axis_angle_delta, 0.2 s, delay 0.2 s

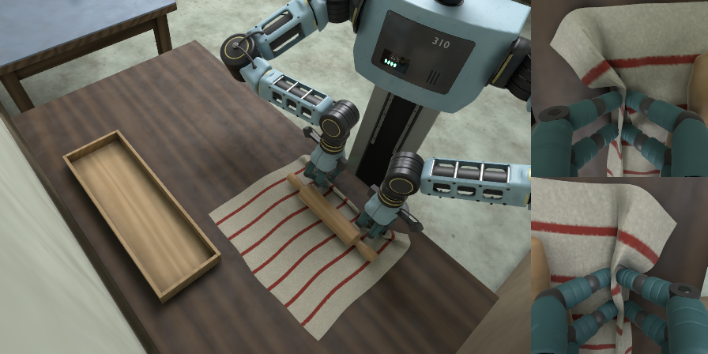R 336 -69 12, 0 0 -100, -96 29 0, 0, tips 18 -12 127, 19 5 125, -19 8 127, -19 -8 127. L 389 104 12, 0 0 -100, 96 -29 0, 0, tips 19 12 127, 19 -5 125, -19 -8 126, -19 9 127. Base. Camera 927 102 818, -51 -30 -81, -56 83 5

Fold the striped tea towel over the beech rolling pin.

right position: 0.7 -0.2 -0.2; gripper: 2.4; thumb: 0.0 -0.7 0.4; index: 0.0 1.2 0.6; middle: 0.0 1.0 0.4; ring: 0.0 -0.9 0.4
left position: 0.7 -0.2 -0.3; gripper: 2.4; thumb: 0.0 0.8 0.4; index: 0.0 -1.2 0.6; middle: 0.0 -0.9 0.4; ring: 0.0 0.8 0.4
base: 0.0 0.0 0.0
